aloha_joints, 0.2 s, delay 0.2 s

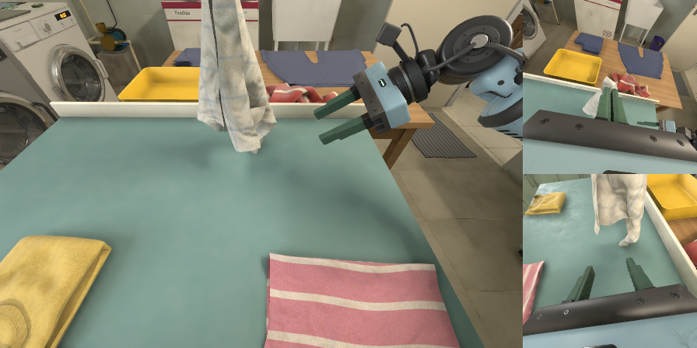R joints 122 49 -75 96 -58 61 -52, 574 -117 915, 7 79 -61, 99 0 12, 58. L joints 149 17 -64 93 58 -104 64, 595 60 1165, 82 0 -57, -1 -100 -1, 2. Torso joints 251. Base. Head 0 48. Camera 239 0 1149, 67 0 -74, 0 -100 0
[2.594, 0.292, -1.121, 1.623, 1.014, -1.821, 1.123, 0.02, 2.135, 0.847, -1.310, 1.679, -1.009, 1.059, -0.908, 0.52, 0.251, 0.000, 0.000, 0.000, 0.000, 0.839]

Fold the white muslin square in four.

[2.587, 0.281, -1.095, 1.623, 0.985, -1.837, 1.111, 0.00, 2.101, 0.828, -1.288, 1.641, -0.982, 1.033, -0.957, 0.55, 0.251, 0.000, 0.000, 0.000, 0.001, 0.840]
